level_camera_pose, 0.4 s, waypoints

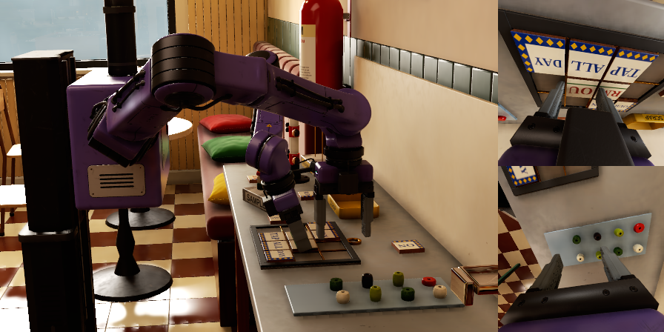R 160 414 1244, 0 100 0, 100 0 8, 72. L 100 508 1477, 34 93 11, -8 -9 99, 62. Base. Camera 1296, -1 23 97, 100 2 0
R540603561500600500600500508072 L525627619534593511492491599062 B500500500

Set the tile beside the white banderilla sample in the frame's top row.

R537604576500600504600500509072 L527619623532594505486500599072
